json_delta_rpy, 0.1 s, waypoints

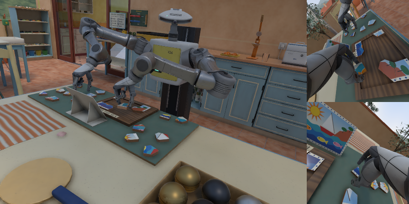R 638 -192 74, 6 0 -100, 99 -13 5, 36, tips 13 15 134, 16 86 135, 7 47 81, -11 43 72. L 620 105 78, 0 5 -100, -23 97 5, 25, tips 14 -21 134, 16 -77 136, 7 -48 68, -11 -47 60. Base. Camera 1250 690 444, -77 -52 -37, -58 81 8

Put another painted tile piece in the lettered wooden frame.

{"right": {"position": {"x": 2.9, "y": -59.8, "z": 0.0}, "rotation": {"roll": -0.2, "pitch": 0.9, "yaw": -6.2}, "grip": 0.34, "thumb": {"thumb_x": -0.2, "thumb_y": -0.1, "thumb_z": 0.0}, "index": {"index_x": -0.1, "index_y": 0.6, "index_z": 0.0}, "middle": {"middle_x": 0.0, "middle_y": 0.0, "middle_z": 0.1}, "ring": {"ring_x": 0.0, "ring_y": -0.2, "ring_z": -0.4}}, "left": {"position": {"x": -23.8, "y": -29.7, "z": 0.6}, "rotation": {"roll": 1.3, "pitch": 0.8, "yaw": -21.5}, "grip": 0.10, "thumb": {"thumb_x": 0.9, "thumb_y": -12.4, "thumb_z": -2.1}, "index": {"index_x": 1.3, "index_y": 12.2, "index_z": -2.4}, "middle": {"middle_x": 0.0, "middle_y": 0.5, "middle_z": 0.4}, "ring": {"ring_x": 0.0, "ring_y": 0.6, "ring_z": 0.1}}}
